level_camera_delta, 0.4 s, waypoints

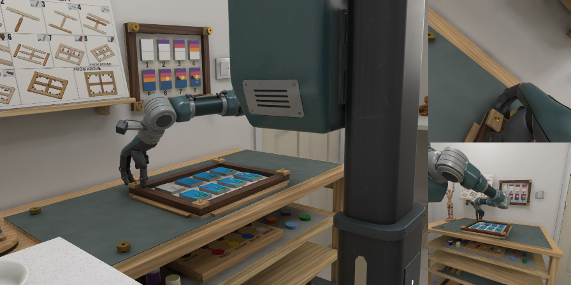R -227 304 1049, 0 100 0, -73 0 68, 44, tips 15 16 124, 24 74 126, 7 74 126, -10 40 62, -21 39 57. Base. Camera 357, -1 19 98, 100 4 0

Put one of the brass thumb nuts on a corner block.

R478471491500500501496t500503500i500500500m500500500r500500503l500500501 B500501500
